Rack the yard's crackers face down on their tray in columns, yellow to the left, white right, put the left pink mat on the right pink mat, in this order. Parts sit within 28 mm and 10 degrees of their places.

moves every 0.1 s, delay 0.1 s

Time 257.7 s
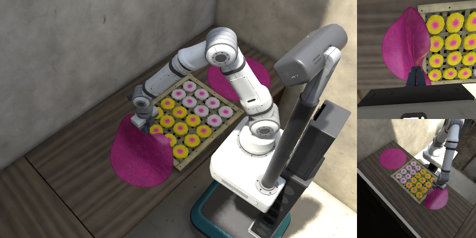C553 R466795464500600500568500573002e532672458

R534489535
R535495537
R536498538
R537500538
R537501537
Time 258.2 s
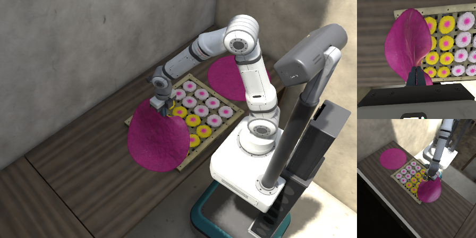C553 R485790483500600500568500573002e547665465

R536502537
R536504537
R536507538
R535509538
R535509537
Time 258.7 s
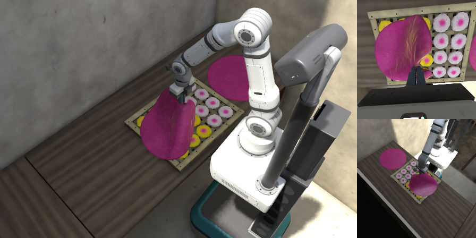C553 R504793504500600500568501573002e556663471

R535509537
R536507537
R536504538
R536502539
R537501539
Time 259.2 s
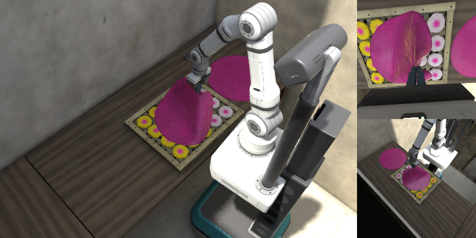C553 R522796523499600500568501573002e561663479

R537500538
R536500538
R535500538
R534500537
R527500529
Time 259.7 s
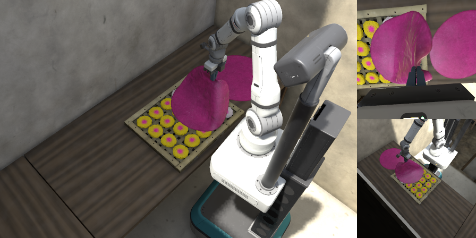C553 R541796544499600500568501573002e566665488

R517500519
R508500509
hold
hold
hold
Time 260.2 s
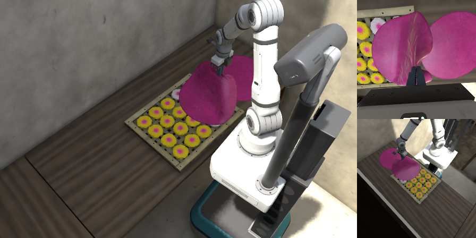C553 R548796551500600500568500573002e569666493

hold
hold
R506500507
R513500515
R522500525
R529500534
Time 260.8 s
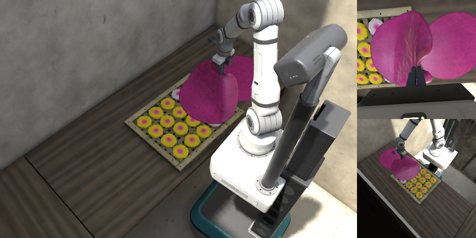C553 R550796554500600500568500573002e570667495

R532501539
R533502541
R533504541
R533506541
R533510540
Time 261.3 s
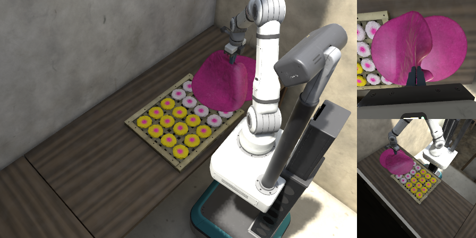C553 R565797572499600500568501573002e576673507

R533513538
R532518536
R532522534
R531527532
R528531529
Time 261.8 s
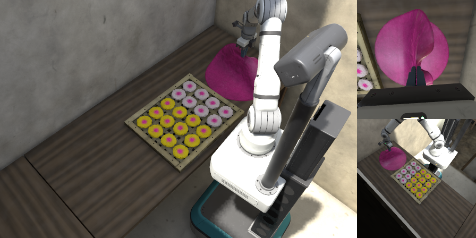C553 R582804592499600500568501573002e583685524

R524535525
R520536522
R516535517
R512533512
R508530508
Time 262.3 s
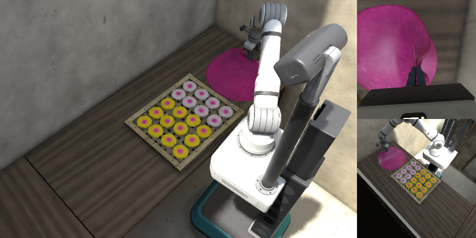C553 R596824607500600500568501573002e590702538

R505527506
R503522504
R502517502
R501510501
R500506500
